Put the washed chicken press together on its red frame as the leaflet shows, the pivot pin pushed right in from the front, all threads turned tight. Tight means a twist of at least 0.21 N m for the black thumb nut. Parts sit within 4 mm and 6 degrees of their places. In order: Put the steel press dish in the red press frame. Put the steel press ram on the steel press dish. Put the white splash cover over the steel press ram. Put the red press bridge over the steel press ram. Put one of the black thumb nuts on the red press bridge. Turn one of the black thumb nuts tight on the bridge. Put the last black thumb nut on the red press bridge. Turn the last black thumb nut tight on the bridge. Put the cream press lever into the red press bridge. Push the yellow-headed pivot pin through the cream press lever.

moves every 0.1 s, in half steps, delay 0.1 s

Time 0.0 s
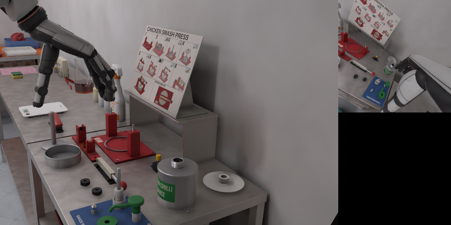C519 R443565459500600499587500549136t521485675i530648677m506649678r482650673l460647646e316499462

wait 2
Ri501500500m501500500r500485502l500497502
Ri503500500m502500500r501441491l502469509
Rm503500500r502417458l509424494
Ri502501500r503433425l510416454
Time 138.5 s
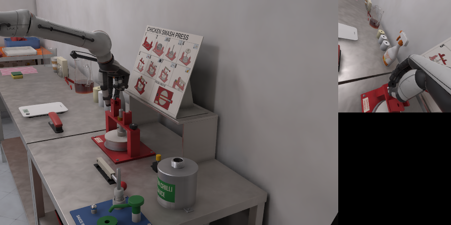C519 R442612608500600500525500597022t521543677i534585678m509587678r486561579l469559572e367528502

Rt500509498i499497499m500495498
hold
R499496496
hold
hold
R499498496
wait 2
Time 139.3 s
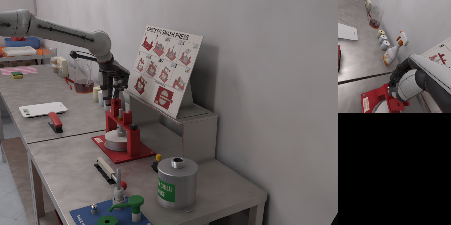C519 R441612608500600500525500597023t521543677i533585678m509587678r486561579l469559572e367528502

R501502497497500497500
R501508497496500495500
R501510497496500495500
R500510496
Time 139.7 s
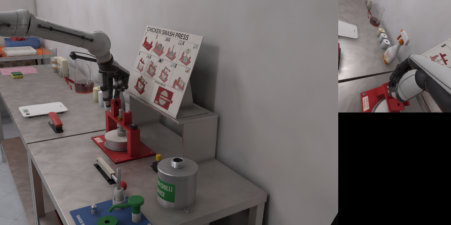C519 R442614608502600498525502597023t521543677i533585678m509587678r486561579l469559572e367528503

R499510496
R499512496
R499512498
R499510498
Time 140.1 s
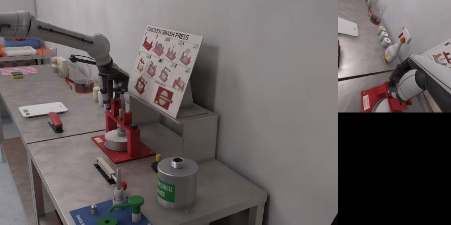C519 R442617607503600497525502597023t521543677i533585678m509587678r486561579l469559572e367528503

R499506498
Rt501510497m500494497
R499502496t502512497i500496499
Rt502513496i499495498m500493497
Rt502514497
Rt501513497i499495499
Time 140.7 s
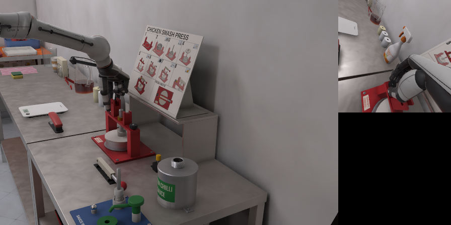C519 R442618607503600497525502597022t521543677i533585677m509587677r486561579l469559572e367529503

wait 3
Rt501507498i500497499m500496498
Rt500501500i500500499m500499500
Rt500499500i500501500m500501500
Rt500499500i500502500m500502500
Rt500498500i500502501m500502500
Rt500497500i500503500m500503500
Rt500493500i500510500m500509500r500497504l501498504
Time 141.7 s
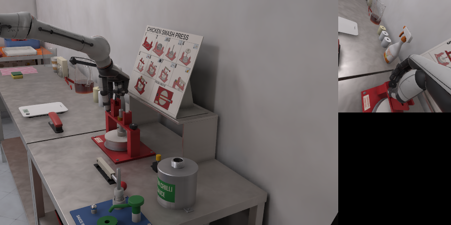C519 R442618607503600497525502597027t521541677i534587678m509590677r486561579l469559572e367529503

Ri500510500r500496505l500498504
Rt501497500m500505501r500498508l501497508
Rr500499505l500499505
Rr500500503l501500504
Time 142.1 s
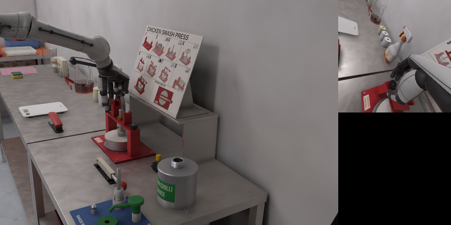C519 R442618607503600497525502597043t521534677i534598678m509598678r486558585l469557577e367529503

Rr500500503l501500502
Rr500500503l501500502
Rr500500503l500500503
Rr500500503l500500502
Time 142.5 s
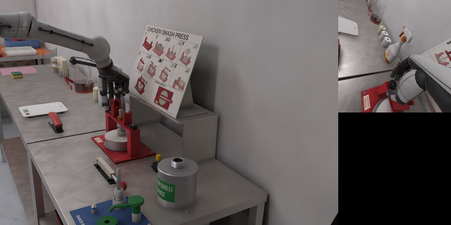C519 R442618607503600497525502597043t521534677i534598678m509599678r486557591l470556582e367529503

hold
Rr500500502l501499501
R499498498499498498500
R498500501495494493500
R496502501490488487500
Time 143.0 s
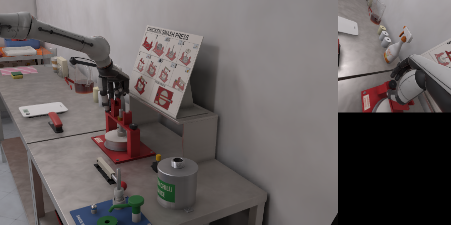C519 R442618607503600497525502597043t521534677i534598678m509599678r486557594l470555585e367529503

R494502502488484481500
R493502505487480479500
R493504505487480477500
R494506502487482479500
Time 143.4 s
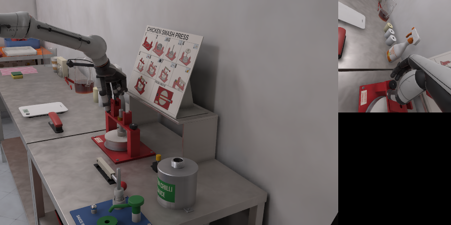C519 R442619608517598489514508599043t522534677i534598678m509598678r486557594l470555585e366529505

R494504500490484480500
R496502500492486486500
R497502499494490490500
R490502506
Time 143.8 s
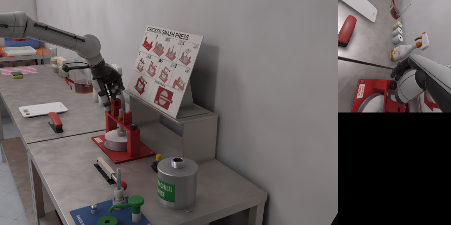C519 R442620609532594485503515599043t522534677i534598678m509598678r486557594l470555585e363529506

R474498517499498498500
R469496525
R476496533t500503499
R491498538t500506499
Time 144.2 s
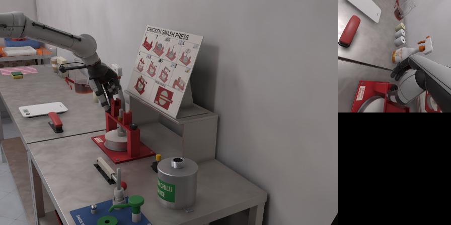C519 R438621612535592484501517599047t521530678i534598678m509598678r486557594l470555585e362529508

R512496536t499508499
R527498526t497509498
R541498512t493509498
R545500495t489509498
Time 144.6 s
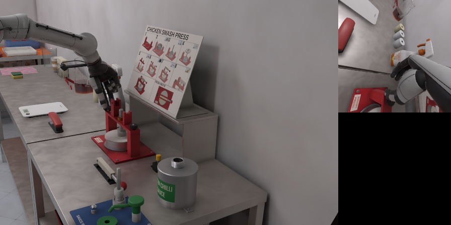C519 R438620619534592483502517598046t530531677i534598678m509598678r486557594l470555585e364533514

R542500477t488501500
R527498464t491494501
R508500456t495489502
R489500457t500486503
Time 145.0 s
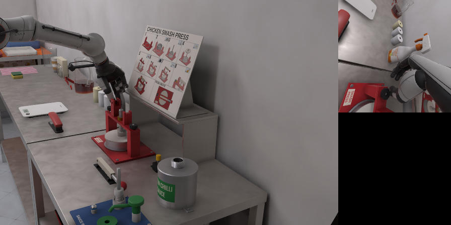C519 R446620617535592484501517599030t517547674i534598678m509598678r486557594l470555585e367534513

R472500466t503486503
R461500483t507490502
R459500499t509495501
R465498516t508500500
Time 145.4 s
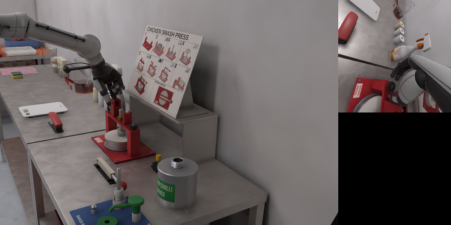C519 R442621611535592484501516599047t514530677i534598678m509598678r486557594l470555585e364529508

R477496528t507504500
R492498535t503506500
R511498534t501508499
R525498527t499509499
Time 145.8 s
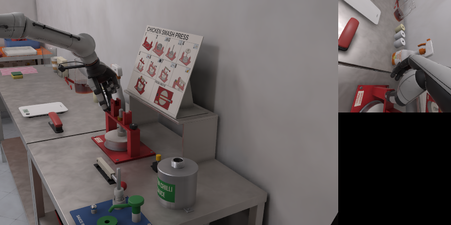C519 R437621616535592484501517599051t525527678i534598678m509598678r486557594l470555585e363530511

R539498512t495511499
R545498495t491510499
R545502478t485511498
R535502463
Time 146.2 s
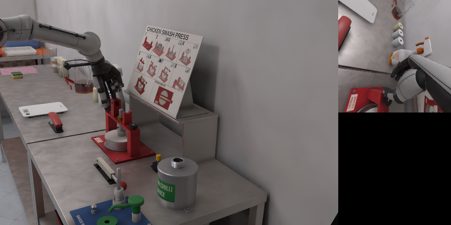C519 R441620620534593483503517598037t535540676i534598678m509598678r486557594l470555585e366534515

R514500454t487491501
R492502454t491484503
R472504462t497481504
R462502480t502484503
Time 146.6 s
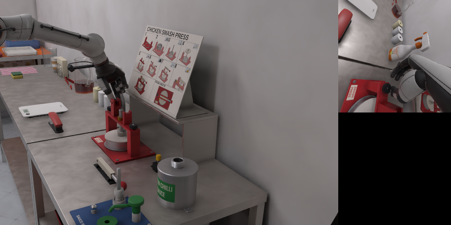C519 R446620613535592484501517599032t513545674i534598678m509598678r486557594l470555585e366531510

R457500500t506491502
R465498516t509497501
R477498528t510503501
R492498535t508507500
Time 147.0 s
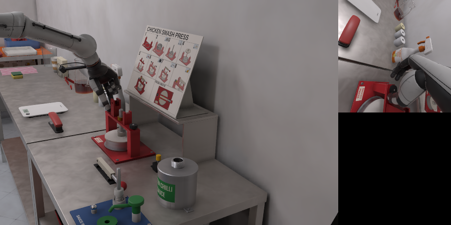C519 R438621612535592484501517599053t515524677i534598678m509598678r486557594l470555585e362529508

R509498535t505511499
R525498527t501514499
R539500512t496515498
R545498495t492512498
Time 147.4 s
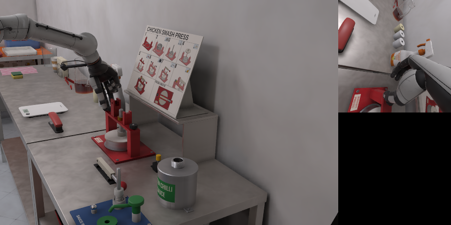C519 R438621620534592483502517598050t532527678i534598678m509598678r486557594l470555585e365533514

R546502480t490512498
R533502463t487501500
R511500453t486492502
R492502454t488484504
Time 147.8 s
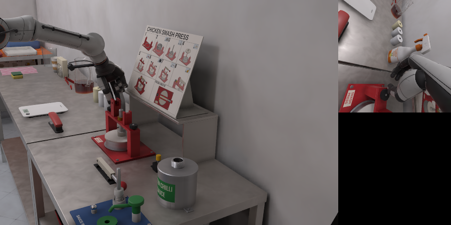C519 R445620618534592483502517599024t527553672i534598678m509598678r486557594l470555585e367534514

R476504460t494478505
R471504475t501481503
R480502488t505488502
Rt508494501
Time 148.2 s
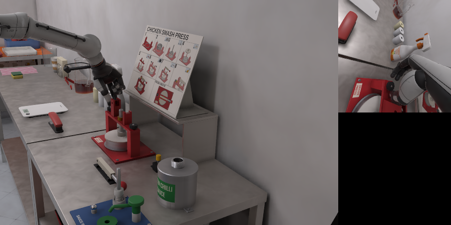C519 R443620610535592484501516599044t511533676i534598678m509598678r486557594l470555585e364529508

Rt507501500
Rt505505500
Rt503506500
Rt501505500
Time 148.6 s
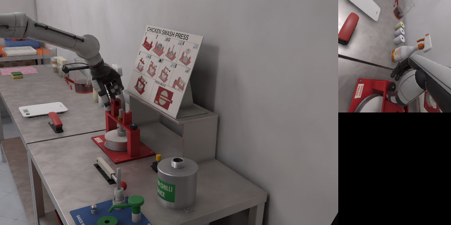C519 R442621610535592484501517599047t520530677i534598678m509598678r486557594l470555585e364529508

R490498502t501505499
R475498508t501505499
R469496519t502506499
R476496531t503508499
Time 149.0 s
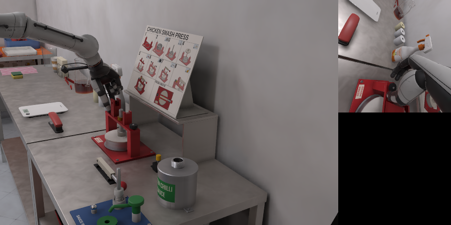C519 R440621611535592484501517599047t519530677i534598678m509598678r486557594l470555585e363529508

R491498538t502510498
R510498537t500511498
R525498527t496511498
R539496512
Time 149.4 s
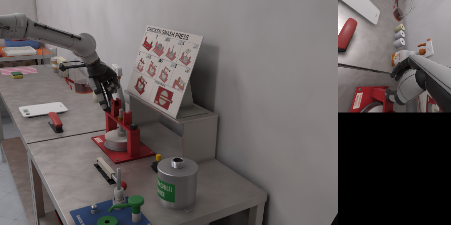C519 R437621618534592483502517598044t528533677i534598678m509598678r486557594l470555585e364532512

R543500496t491505499
R536498477t494498500
R521498466t496494501
R505498457t498490502
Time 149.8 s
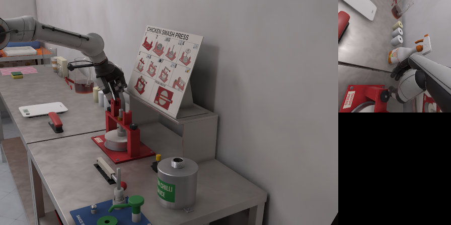C519 R445620619535592483502517599031t521546674i534598678m509598678r486557594l470555585e367534514

R488500458t500487503
R472502466t503486503
R462502480t506490502
R457502500t508495501
